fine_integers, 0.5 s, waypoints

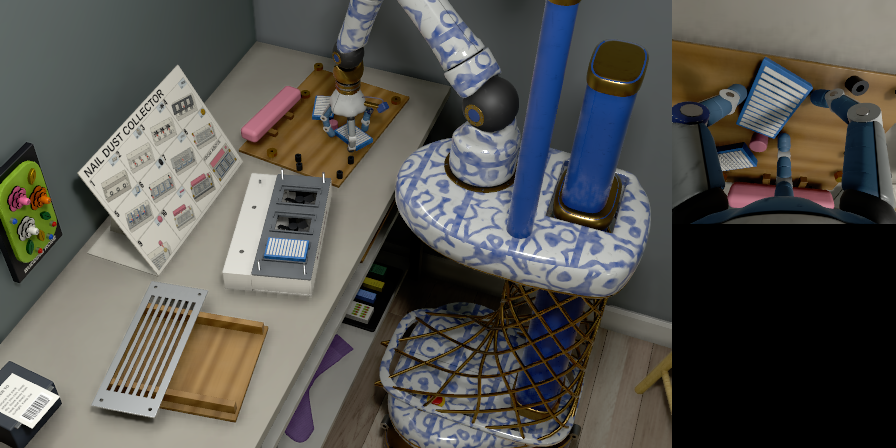R 439 -177 27, 1 -1 -100, 47 88 -1, 77, tips 0 -54 147, 37 21 147, -37 21 147. Base. Camera -214 1438 1462, 28 -65 -71, -92 -38 -1
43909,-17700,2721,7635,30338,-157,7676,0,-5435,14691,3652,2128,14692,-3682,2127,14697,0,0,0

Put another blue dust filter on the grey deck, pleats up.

43917,-17694,2704,7445,30379,-136,5199,0,-3602,14562,2896,1196,14509,-2917,1214,14514,-4,-25,0
